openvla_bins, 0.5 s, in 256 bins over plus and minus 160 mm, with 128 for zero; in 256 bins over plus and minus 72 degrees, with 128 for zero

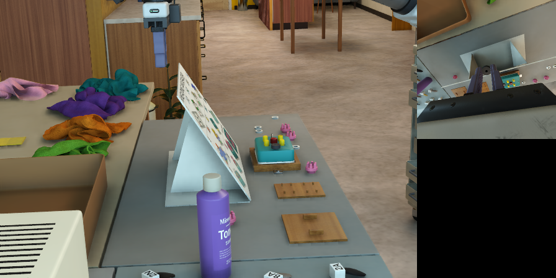R -98 -163 1372, 4 96 28, 5 -29 96, 19. Base. Camera 497, -4 -96 -29

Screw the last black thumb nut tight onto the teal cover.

213 147 182 126 80 114 22 128 128 128
